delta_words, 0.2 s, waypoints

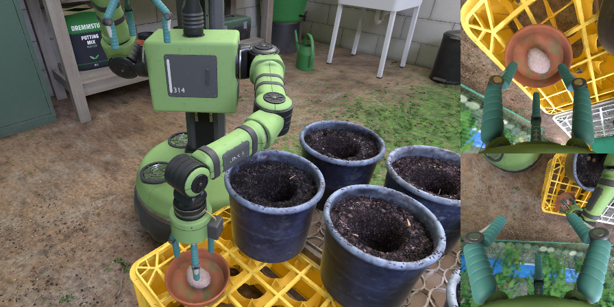R -183 174 667, 0 100 0, 100 0 -8, 102. L -78 585 467, 0 100 0, 77 0 64, 74. Camera 982, 0 55 83, 100 0 0

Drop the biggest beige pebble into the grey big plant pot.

R right 0 L right 1 down 55
